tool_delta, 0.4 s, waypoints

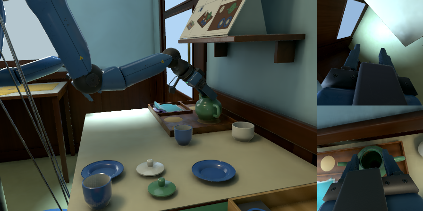R 199 210 994, 69 69 19, 27 0 -96, 61. L -336 244 1240, 42 83 36, -63 55 -55, 50. Base. Camera 1088, -1 24 97, 100 3 0

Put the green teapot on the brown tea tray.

R492500507500500500490 L500500500501500500500 B500500501
